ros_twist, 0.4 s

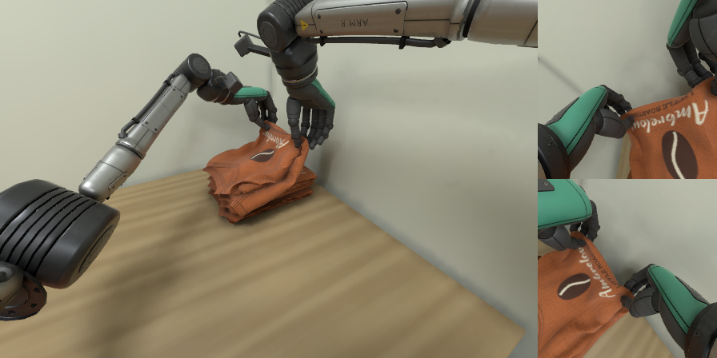R 695 -9 147, -6 10 -99, 82 -56 -10, 2, tips 16 44 122, 21 62 125, 4 60 125, -13 54 122, -28 56 109. L 816 74 149, 27 -29 -92, -69 61 -39, 2, tips 17 -44 121, 22 -62 126, 4 -60 126, -12 -54 122, -27 -56 109. Base. Head 6 8. Camera 270 9 306, 85 10 -51, 10 -99 -4

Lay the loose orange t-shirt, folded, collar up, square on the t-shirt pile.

right_twist: {linear: {x: 0.004, y: -0.018, z: -0.033}, angular: {x: -0.03, y: 0.00, z: 0.02}}
right_gripper: {position: 0.000}
right_thumb: {thumb_x: 0.000, thumb_y: 0.000, thumb_z: 0.000}
right_index: {index_x: 0.000, index_y: 0.000, index_z: 0.000}
right_middle: {middle_x: 0.000, middle_y: 0.000, middle_z: 0.000}
right_ring: {ring_x: 0.000, ring_y: 0.000, ring_z: 0.000}
right_little: {little_x: 0.000, little_y: 0.000, little_z: 0.000}
left_twist: {linear: {x: 0.006, y: -0.019, z: -0.031}, angular: {x: 0.07, y: -0.01, z: 0.02}}
left_gripper: {position: 0.000}
left_thumb: {thumb_x: 0.000, thumb_y: 0.000, thumb_z: 0.000}
left_index: {index_x: 0.000, index_y: 0.000, index_z: 0.000}
left_middle: {middle_x: 0.000, middle_y: 0.000, middle_z: 0.000}
left_ring: {ring_x: 0.000, ring_y: 0.000, ring_z: 0.000}
left_little: {little_x: 0.000, little_y: 0.000, little_z: 0.000}
cmd_vel: {linear: {x: 0.000, y: 0.000}, angular: {z: 0.000}}
head: {pan: 0.00, tilt: 0.00}
